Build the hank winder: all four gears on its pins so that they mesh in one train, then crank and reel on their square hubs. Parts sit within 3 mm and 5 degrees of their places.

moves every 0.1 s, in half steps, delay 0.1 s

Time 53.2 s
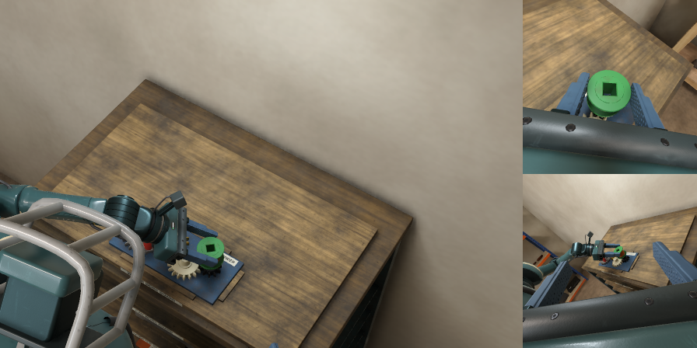C552 R536813407476517596590540516110e529861310 L497873490582557504504501400054e379853503

L500516500
L500518500
L500520500
L500518500
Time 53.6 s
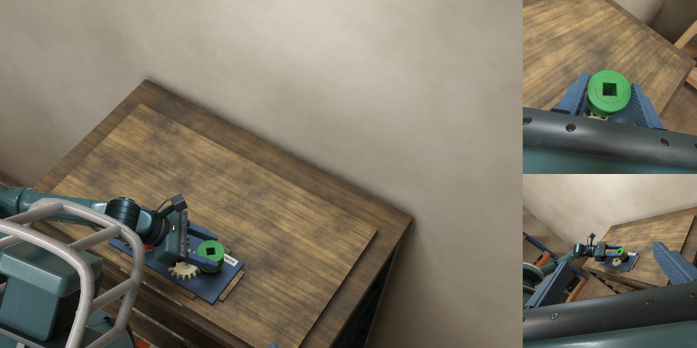C552 R536813407476517596590540516110e529861310 L498876490582557503503500400054e379854502

L500514500e497500499
L500508500e498498501
hold
hold
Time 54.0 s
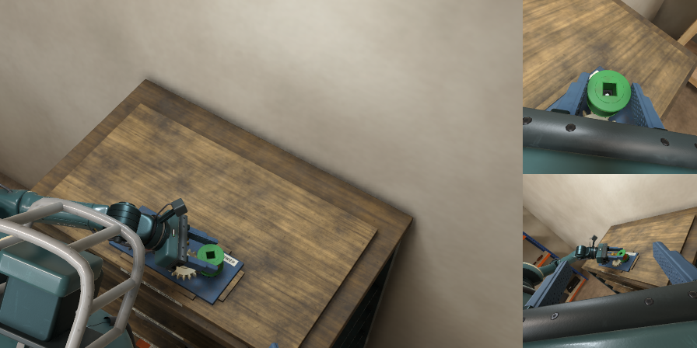C552 R536813407476517596590540516110e529861310 L498879490582557503503500400054e379854501

L500500500500500500518
hold
hold
hold
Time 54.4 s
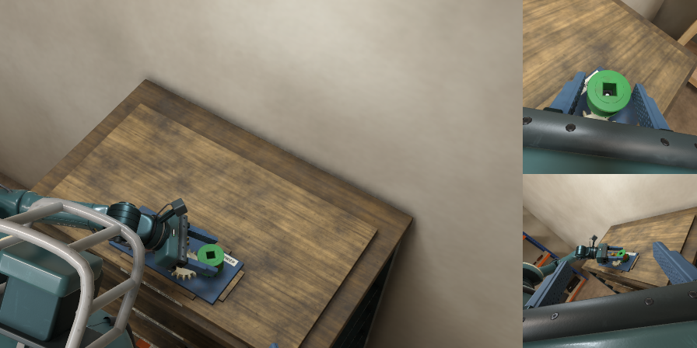C552 R536813407476517596590540516110e529861310 L498879490582557503503500400068e379854501

L500494500
L500480500
L497460499
L496440500
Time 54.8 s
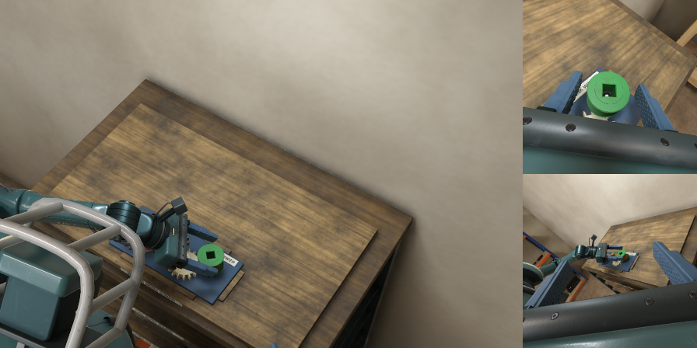C552 R536813407476517596590540516110e529861310 L498878490582557502503500400072e379854502

L489424500
L482414499
L477416497500500500518
L475426497
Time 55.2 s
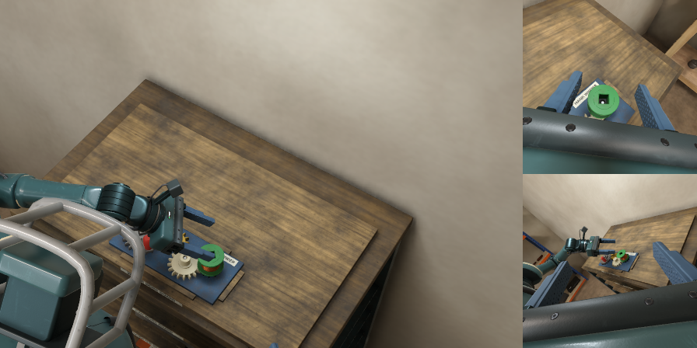C552 R536813407476517596590540516110e529861310 L495862490582557503503500400072e378847505

L478440498
L485458500
L493478499
L497492499
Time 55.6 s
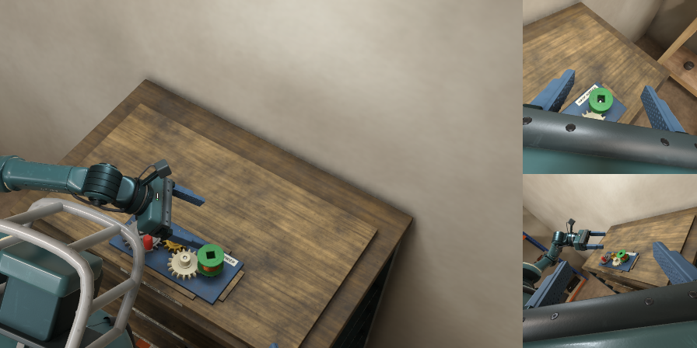C552 R536813407476517596590540516110e529861310 L490848490582557503503500400090e376839507

L500498500
hold
hold
hold
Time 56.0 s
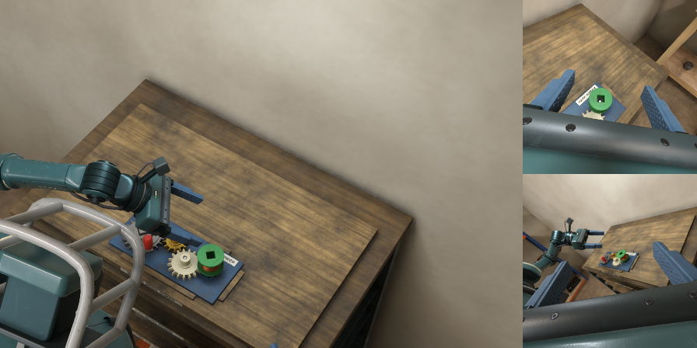C552 R536813407476517596590540516110e529861310 L490847490582557503503500400090e376838507

hold
hold
hold
hold
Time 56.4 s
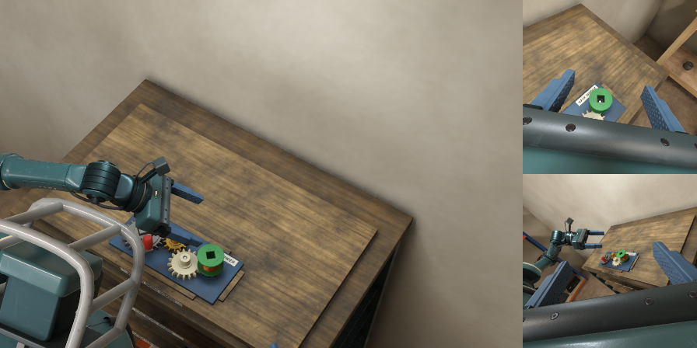C552 R536813407476517596590540516110e529861310 L490847490582557503503500400090e376838507

hold
hold
hold
hold
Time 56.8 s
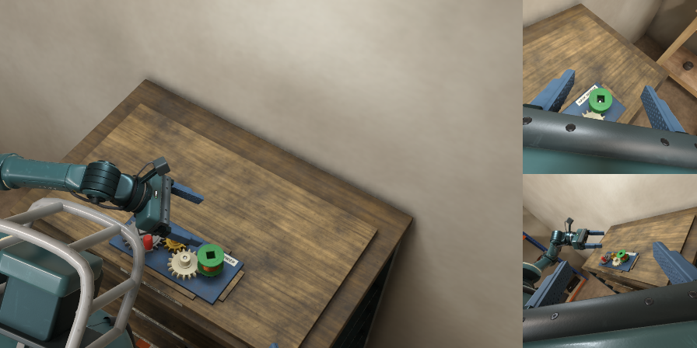C552 R536813407476517596590540516110e529861310 L490847490582557503503500400090e376838507

done
